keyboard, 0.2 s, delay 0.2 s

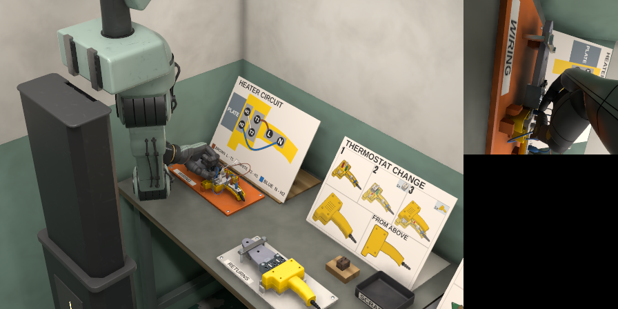R -53 1338 1916, 80 52 -29, 36 -4 93, 0, tips 20 43 128, 25 66 131, 8 53 77, -14 51 68. Camera 1396, 0 55 84, 100 1 0

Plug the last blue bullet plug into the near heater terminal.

> a7 r16 w3 z10 thumb 1 -7 1 index -1 9 0 middle 0 -1 5 ring 0 -1 5
